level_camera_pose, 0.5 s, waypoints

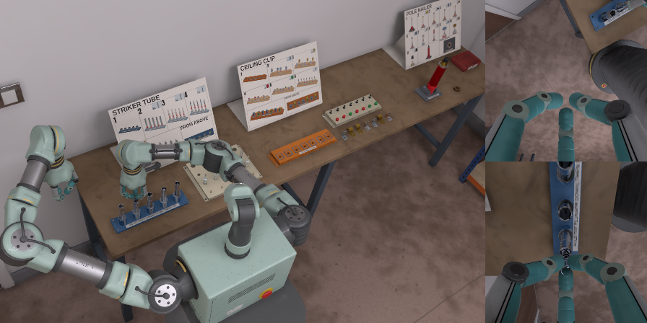R -209 1528 1037, 0 100 0, 3 0 -100, 6, tips 0 -11 146, 9 5 147, -9 5 146. L -390 1298 872, 0 100 0, 85 0 52, 9, tips 0 13 147, 11 -6 146, -11 -6 147. Base. Camera 1687, 9 78 62, 99 -11 0
R448882509500600500503500400006t500500500i500500500m500500500 L402825468500600500585500552009t500500500i500500500m500500500 B500500500

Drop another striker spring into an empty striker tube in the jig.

R448887509500600500503500400000t500513494i484489489m515491490 L402825468500600500585500552010
